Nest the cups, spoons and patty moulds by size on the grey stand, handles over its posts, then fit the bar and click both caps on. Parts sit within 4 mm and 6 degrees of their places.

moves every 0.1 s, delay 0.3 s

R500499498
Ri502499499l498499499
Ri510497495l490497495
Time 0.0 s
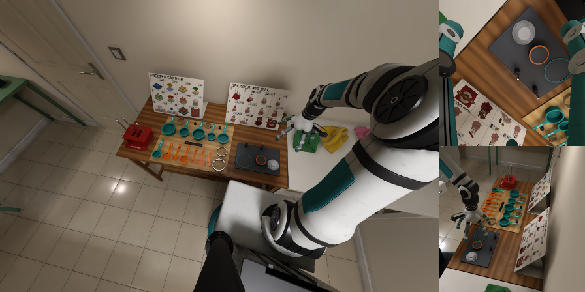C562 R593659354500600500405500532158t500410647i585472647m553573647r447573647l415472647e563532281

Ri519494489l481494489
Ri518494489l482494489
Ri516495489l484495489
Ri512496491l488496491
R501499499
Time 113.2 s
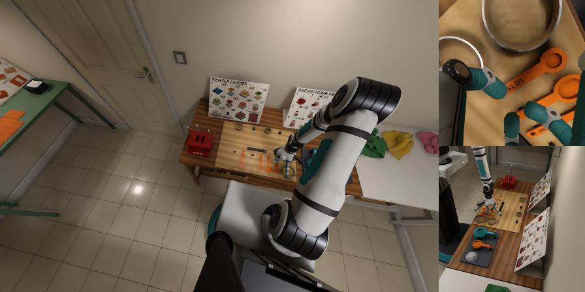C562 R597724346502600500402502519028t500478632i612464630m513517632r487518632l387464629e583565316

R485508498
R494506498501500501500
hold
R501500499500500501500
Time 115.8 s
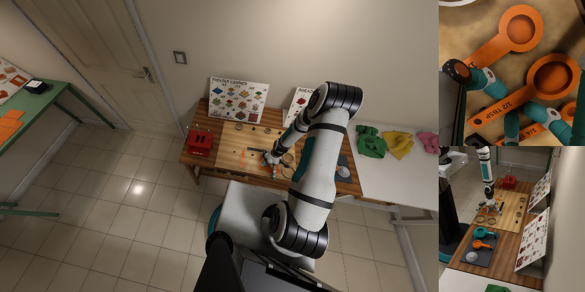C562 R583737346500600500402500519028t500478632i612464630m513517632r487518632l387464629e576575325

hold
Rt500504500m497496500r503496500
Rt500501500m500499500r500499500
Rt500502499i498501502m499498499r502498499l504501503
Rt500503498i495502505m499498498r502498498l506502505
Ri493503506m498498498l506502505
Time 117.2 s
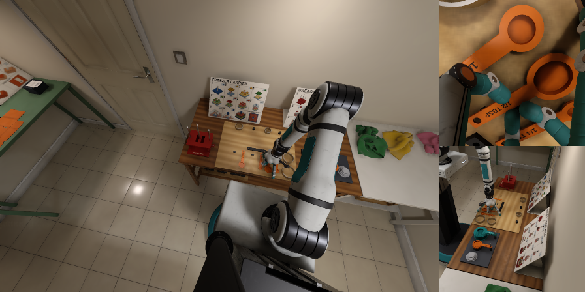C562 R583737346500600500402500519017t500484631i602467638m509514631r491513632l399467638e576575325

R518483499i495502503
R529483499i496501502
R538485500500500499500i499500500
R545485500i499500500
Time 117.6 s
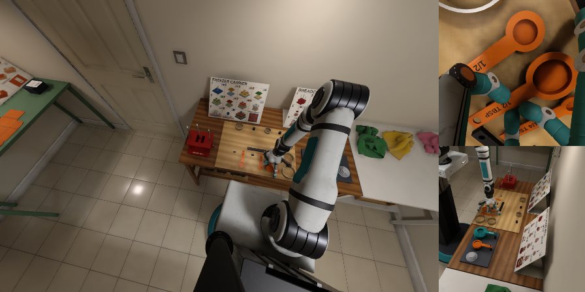C562 R586733346500600500402500519016t500484632i598468641m509513631r491513631l405469642e577572323

R549484500
R551484500499500499500
R551485500
R551484500500500498500
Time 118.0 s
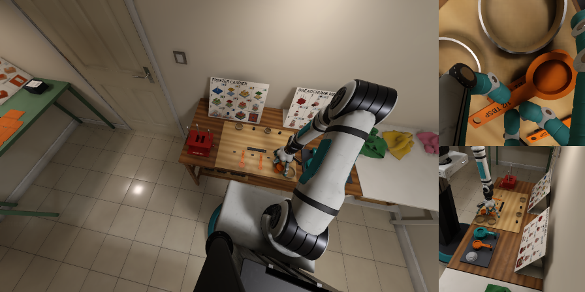C562 R602726346501600500402501519016t500484632i594469642m509513631r491513631l406469643e585568317

R551484500
R550484500
R550484500500500499500
R551484500499500498500
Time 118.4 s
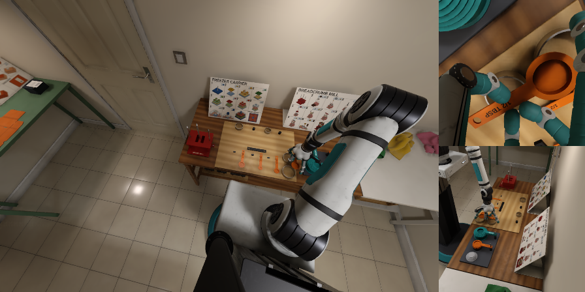C562 R624720346502600500402503519016t500484632i594469643m509513631r491513631l406469643e594566310

R550485500
R550485501
R550484501500500499500
R550485500500500498500
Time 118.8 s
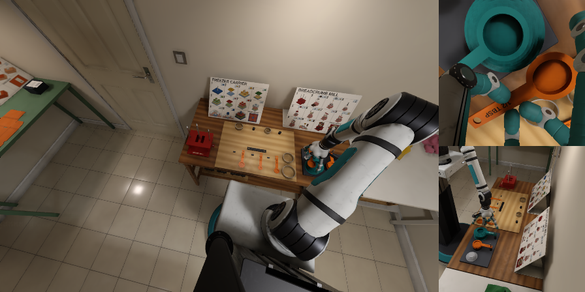C562 R646713347504600499402504519016t500484632i594469643m509513631r491513631l406469643e602567305

R550488500
R549494500
R545502500500500498500
R532512500
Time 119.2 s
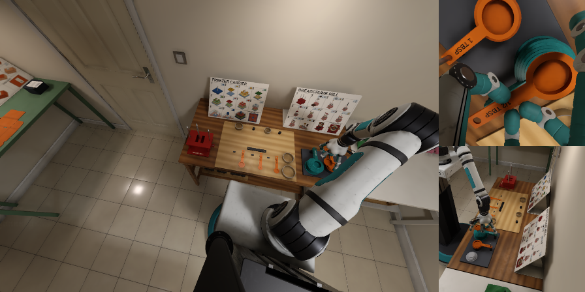C562 R668707347505600499402505519016t500484632i594469643m509513631r491513631l406469643e609572301

R519518500
R508518500
R502513500
R499506499
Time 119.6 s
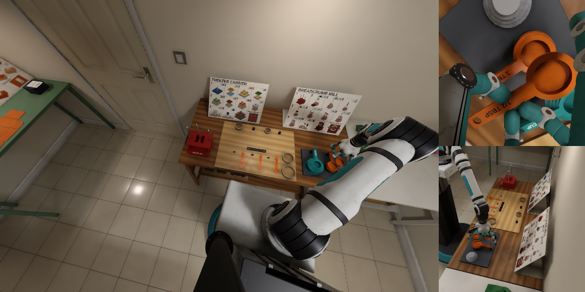C562 R685710347506600498402506519016t500484632i594469643m509513631r491513631l406469643e616583300

hold
hold
hold
hold
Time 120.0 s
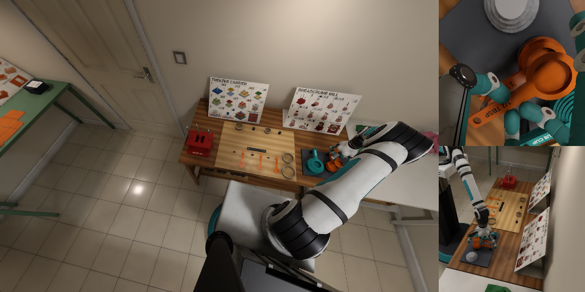C562 R686715347507600499402507519016t500484632i594469643m509513631r491513631l406469643e618588301

hold
R498499500
hold
Rt500503498m500499500
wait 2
R498501499
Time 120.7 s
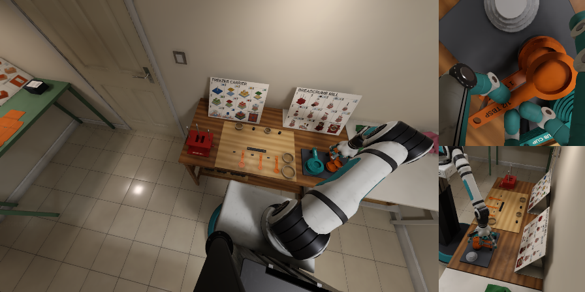C562 R686715348507600499402507519016t500484632i594469643m509513631r491513631l406469643e618588301

R498503499
R498505499500499500500
R499505499
R499507499
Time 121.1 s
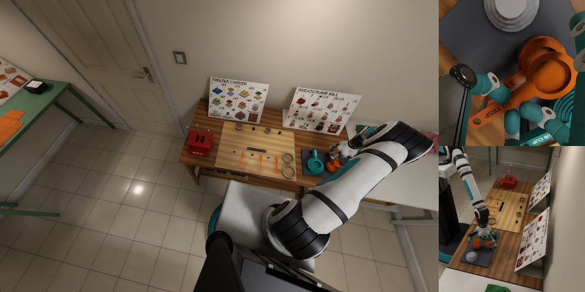C562 R686716348507600499402507519016t500484632i594469643m509513632r491513631l406469643e618588301

R499509499
R499511500
R499511500
R499510499
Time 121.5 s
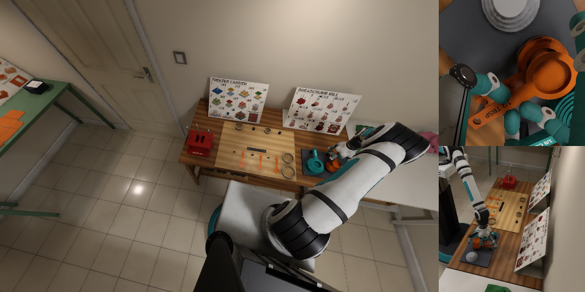C562 R686718347507600499402507518016t500484632i594469643m509513632r491513631l406469643e619590301

R499509499
R499506499
R499504499
hold
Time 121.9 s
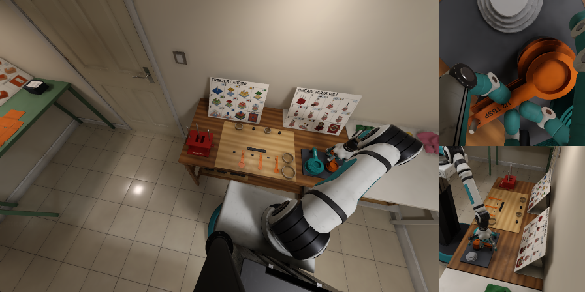C562 R686724347507600499402507518016t500484632i594469643m509513632r491513631l406469643e619594302

hold
hold
Rt500501500r500499500
Rt500500499m500499500r500500501
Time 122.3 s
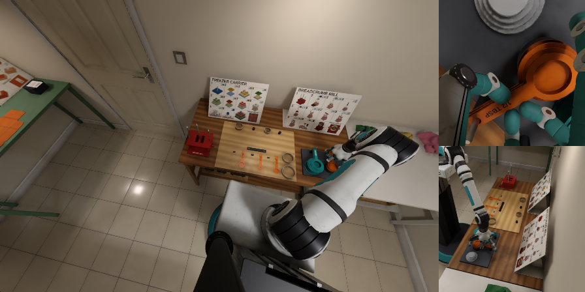C562 R686726347507600499402507518016t500484632i594469643m509513632r491513632l406469643e620596302

Rt500499500m500501500r500501500
Rm501501500r499501500
Rt500498500m501502500r499501500
Rr498502500
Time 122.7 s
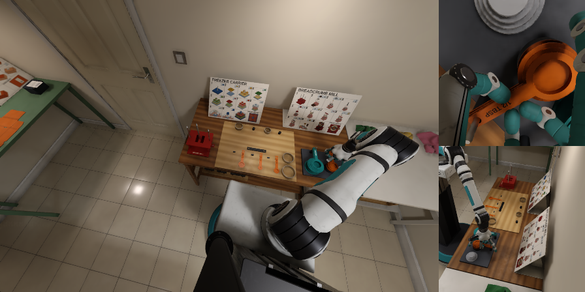C562 R686726347507600499402507518017t500484632i594469643m509513632r491513632l406469643e620596302

Rt500496500m502503500r497503500
Rm502503500r498503500
Ri508498495l492498495
Rt500498501i513496491m502502501r499502501l488496492
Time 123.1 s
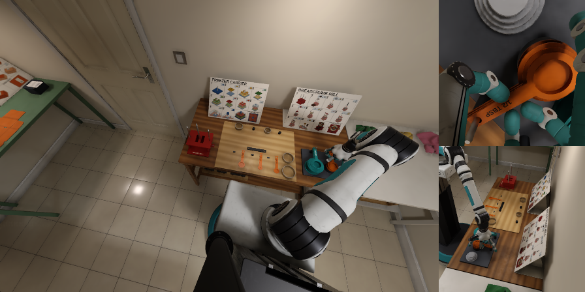C562 R686726347507600499402507518020t500482632i594469643m510515632r489515632l406469643e620596302

Ri515495490l487496491
Ri511496492l490497492
R499497500i507498495l492498494
R499492500i503499497
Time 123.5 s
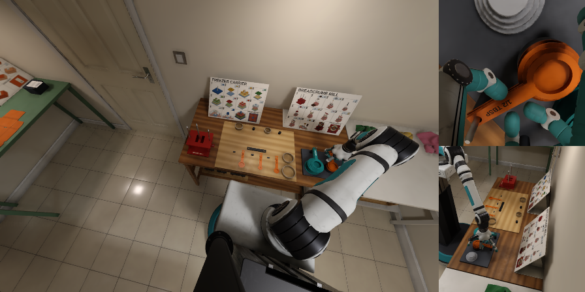C562 R686726347507600499402507518027t500478632i602467637m513518632r488517632l398467638e620596302

R495486499l497499497
R488482499l499499499
R477483501
R464489502
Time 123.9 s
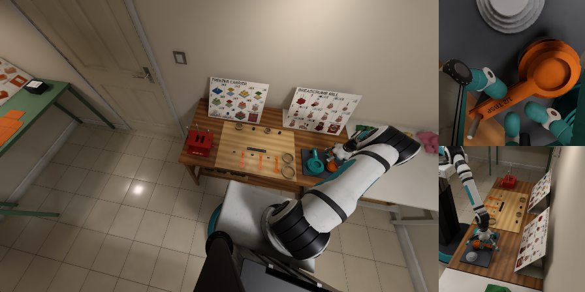C562 R685724347507600499402507518029t500478633i611464631m513518633r487518633l388464630e620595302

R453495502500500501500
R448499502
R446501502
R445502502500500501500
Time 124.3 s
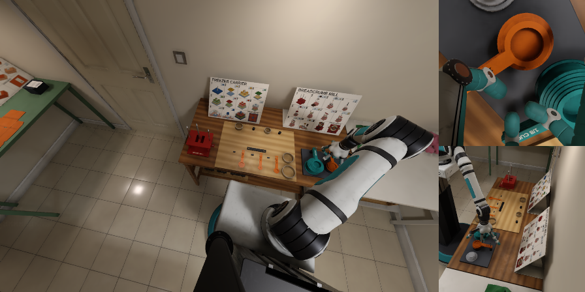C562 R674719348507600499402507518029t500478633i612463629m513518633r487518633l387463629e615585303

R445502502
R446502502
R446501502500500501500
R446501502500500502500
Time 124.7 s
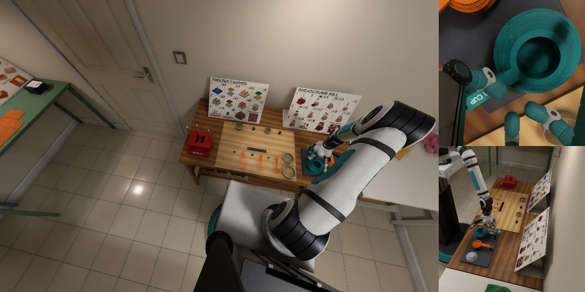C562 R651720350506600499402506519029t500478633i613463629m513518633r487518633l387463629e607575306

R446502502
R446502502
R446502503501500501500
R446502502
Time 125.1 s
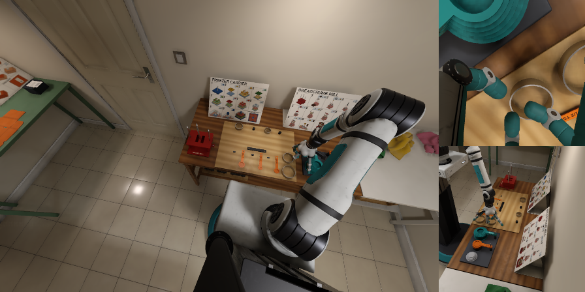C562 R628720351505600499402505519029t500478633i613463629m513518633r487518633l387463629e597569311

R446502501500501502500
R447501502
R447502502
R447502502
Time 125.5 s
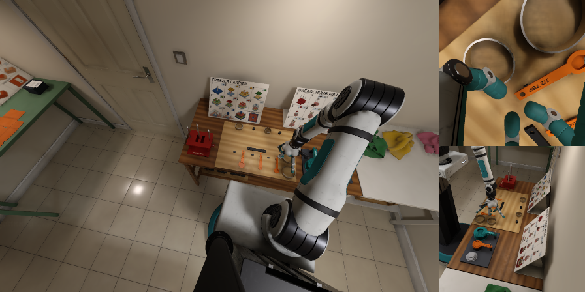C562 R605722353504600499402504519029t500478633i613463629m513518633r487518633l387463629e585566316

R446502502
R446502502501499502500
R447502501
R448501501
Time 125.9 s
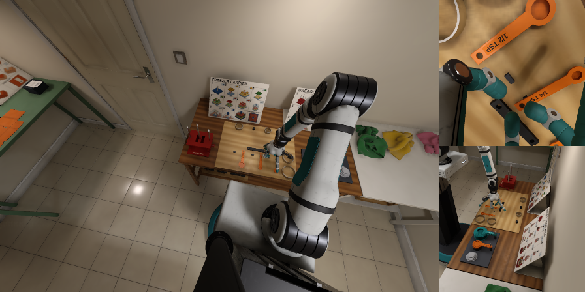C562 R582723354504600499402504520029t500478633i613463629m513518633r487518633l387463629e572564320

R449502502
R450503502500500502500
R456505501
R465507500
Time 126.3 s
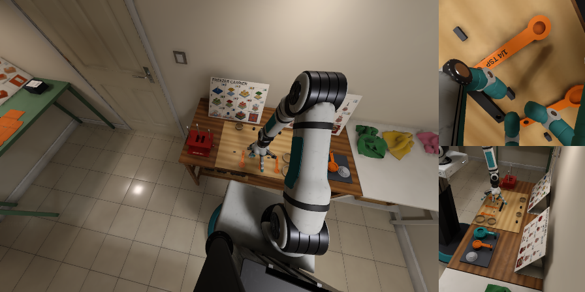C562 R559724356503600500402503519029t500478633i613463629m513518633r487518633l387463629e557564323

R477509500
R488510500
R496509499
hold
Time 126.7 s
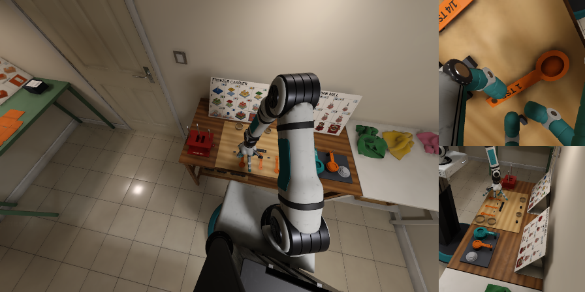C562 R541727356501600500402501519029t500478633i613463629m513518633r487518633l387463629e545567324

R501500499501500501500
hold
hold
hold
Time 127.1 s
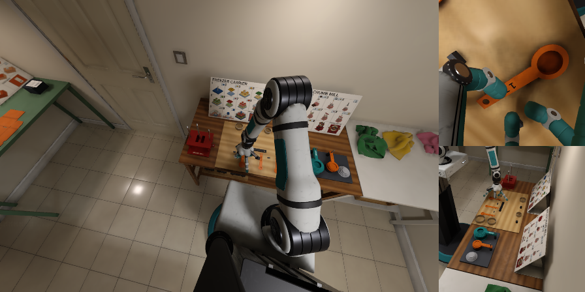C562 R539730357501600500402501519029t500478633i613463629m513518633r487518633l387463629e543570326

hold
hold
R502499498
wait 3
R501504499
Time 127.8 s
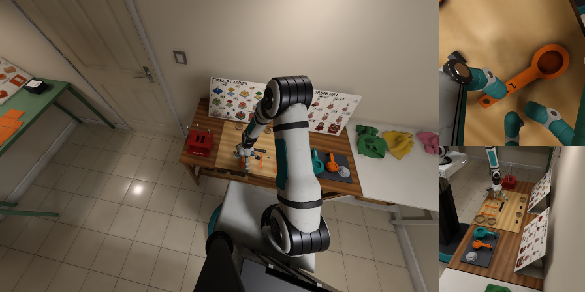C562 R540730357500600500402500519029t500478633i613463629m513518633r487518633l387463629e543570326

R502509499499501500500
R502510500
R501508500
R500508498
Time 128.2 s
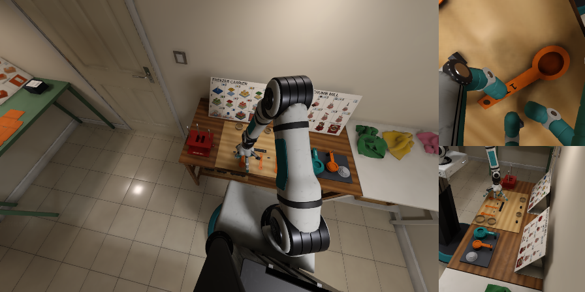C562 R540730357500600500402500519029t500478633i613463629m513518633r487518633l387463629e543570326

R500507499
R500506499
R501504499
hold
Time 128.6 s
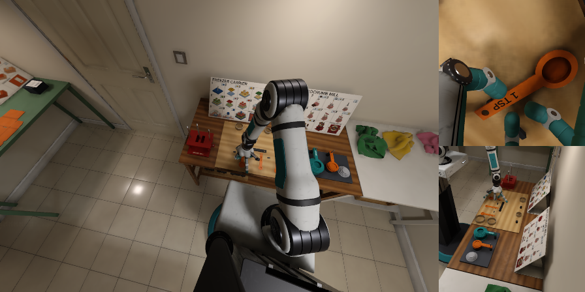C562 R540735357500600499402500520029t500478633i613463629m513518633r487518633l387463629e543574328

hold
hold
Rt500503500m498497500r502497500
Rt500505500m497496500r503496500
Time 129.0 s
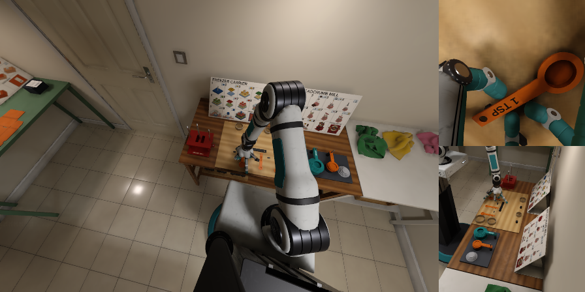C562 R540737357500600499402500520029t500478633i613463629m513518633r487518633l387463629e543576329

Rt500505500m497496500r503496500
Rt500505500m497496500r502496500
Rt500502499i499500501m499498499r501498499
Rt500503498i494502505m498497498r502497498l504502503
Rm498497497l506502506
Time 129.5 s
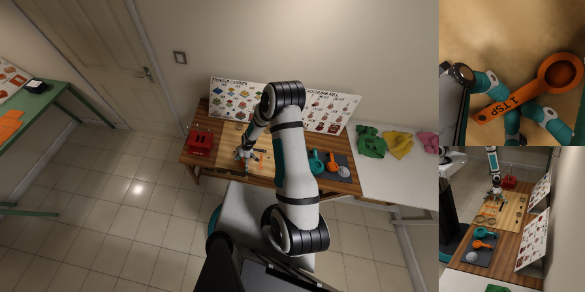C562 R540737357500600499402500520019t500483633i613463629m511515633r490514633l387463629e543576329

Rt500503498i494502505m498497498r502497498l506502505
Ri494502505l506502505
Ri494502505l506502505
Ri494502504l506502505
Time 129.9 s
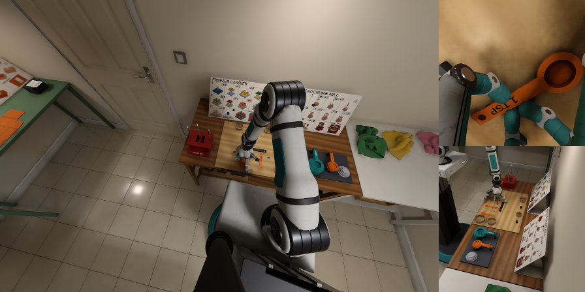C562 R540737357500600499402500520016t500484632i607465634m509513632r491513632l392465633e543576329

Ri494502504l505502504
R500498499l501500501
R501494499i495502503
R506489498
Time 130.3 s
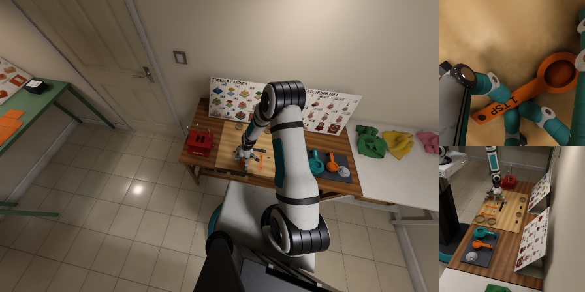C562 R540737357500600499402500520016t500484632i601467639m509513632r491513632l398467638e543576329

R514485498
R526486498i497501501m499498499r501498499
R537489498
R545491497500500499500
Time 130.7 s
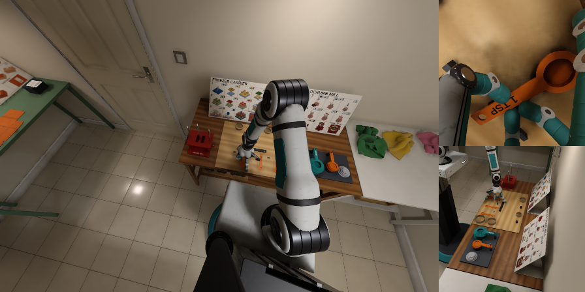C562 R542734356500600500402500520015t500484632i596469642m509513632r491513632l399467639e544574328

R550491497
R553491496
R554491497500500499500
R554491497
